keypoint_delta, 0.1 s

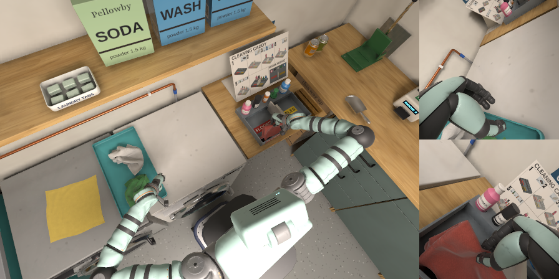R 409 1127 580, 0 100 0, -53 0 85, 0, tips 12 29 105, 18 40 105, 4 40 106. L -182 1092 222, 0 100 0, -15 0 -99, 30, tips 13 -18 105, 18 -61 105, 3 -61 105. Base. Camera 1234, 4 92 39, 100 -4 0

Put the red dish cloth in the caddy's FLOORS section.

R494509509501499501501499501t501513496i499493497m500495498 L500500500499500495501500504t500500500i500500500m500500500 B500500500
